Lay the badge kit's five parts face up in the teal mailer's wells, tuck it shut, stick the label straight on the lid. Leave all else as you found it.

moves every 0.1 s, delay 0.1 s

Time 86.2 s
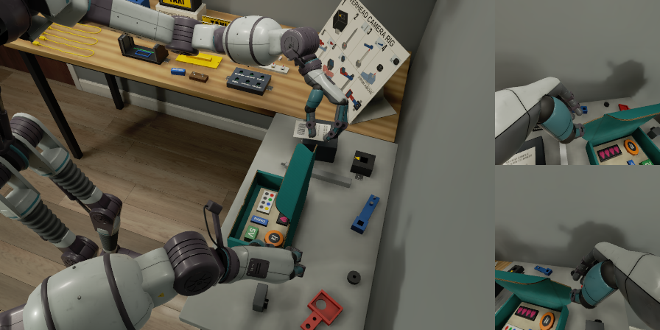C551 R516699354523579557594499465020t522537653i530578654m506579654e373656287 L548698436479578441406501535020t521462653i530421655m505422655e446690543

R508511518500499500500t500503500i500498501m500497500 L494512482t500496500i500505500m500504500
R506510515t500505500i500497501m500495500e510505506 L495509485t500494500i500506500m500506500
R504507511i500496500e507502504 L496506490i500507500
Rt500505500i500494500m500495500 Lt500495500i499507500m500506500
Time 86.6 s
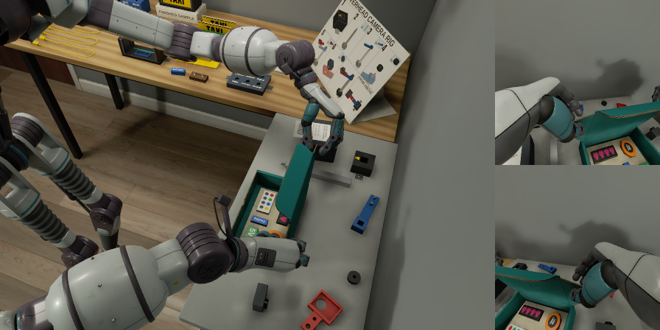C551 R519703361522579557594499466015t522541653i530576655m506575654e377659290 L545702429480578441406501534012t521458653i530426655m505426655e445693540

Rt500504500i500494500m500495500 L499501499t500496500i500507500m500506500
Rt500504500i500495500m500495500 Lt500496500i500507499m500506500
R500501500t500504500i500493500m500495500 Lt500496500m500506499
Rt500505500i500494500m500495500 Lt500500499m500501499
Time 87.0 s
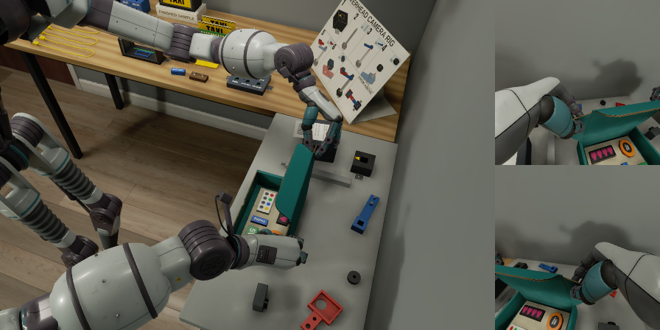C551 R519703361522579557594499465004t522545653i530570655m506570655e377659290 L545703429480578441406501534001t522454653i530433655m505432655e445693540

Rm500495500 Lt500494497i499505498m501502498
Rt500505498i499496498m500499499 Lt501487496i499509497m501503498
Rt501512495i499493496m500498497 Lt502483495i499511496m501505498
Rt501517493i499490495m500496497
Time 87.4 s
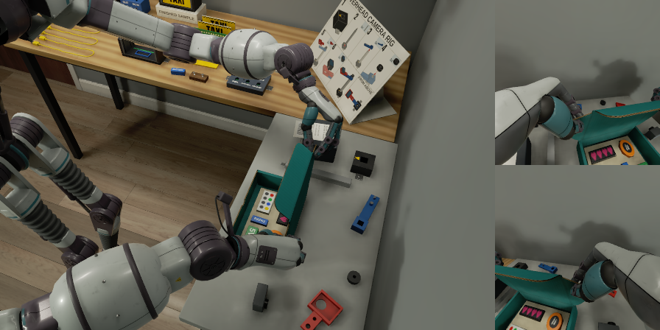C551 R519703361522579557594499465000t522547654i530566655m506567655e377659290 L545703429480578441406501534000t522453653i530434655m506433654e445693540

Li500511496m500505498
Rt501515495m500495498
hold
R498500500500504500500 L498500501500496500500
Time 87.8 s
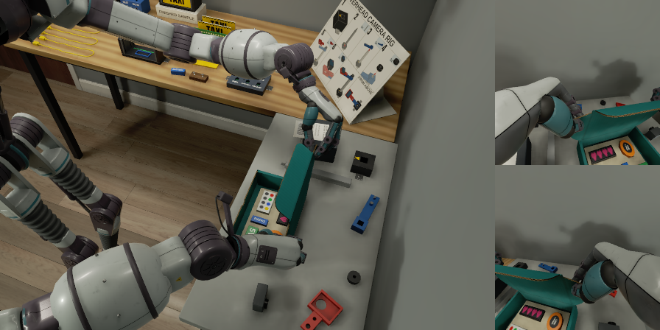C551 R519704361522579557594499465000t522548653i529566654m506567654e377659290 L545703429480578441406501534000t522452653i531434655m506433654e445693540

R495500502500511500500 L495500502500489500500
R493500503500516500500 L492500502500484500500
R492500504500518499500 L491500502500481500500
R493500505500519499500 L491500501500481500500
